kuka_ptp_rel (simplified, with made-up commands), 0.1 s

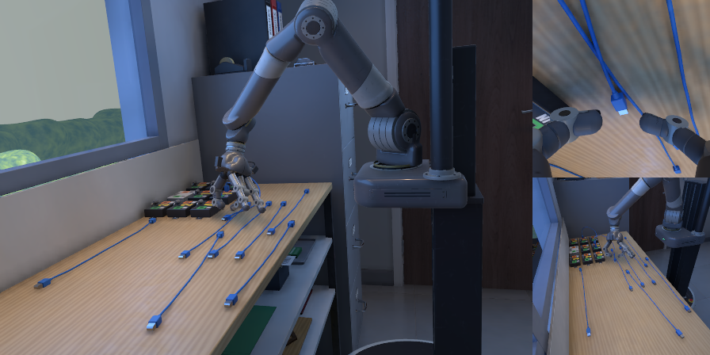R joints -50 34 -53 118 -100 -61 2, 552 136 34, 11 33 -94, -88 48 6, 39, tips 0 -32 158, 30 124 157, 0 30 160, -30 124 157. Torso joints 709. Base. Camera -11 1330 378, 33 -92 -19, -94 -32 -9

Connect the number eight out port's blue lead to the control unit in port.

PTP_REL {A1 0.45, A2 0.58, A3 0.57, A4 0.01, A5 0.64, A6 0.33, A7 -0.73}
GRIP(29.6)
SET_thumb({thumb_x 0.0, thumb_y 2.4, thumb_z 0.0})
SET_middle({middle_x 0.0, middle_y -2.5, middle_z 0.0})
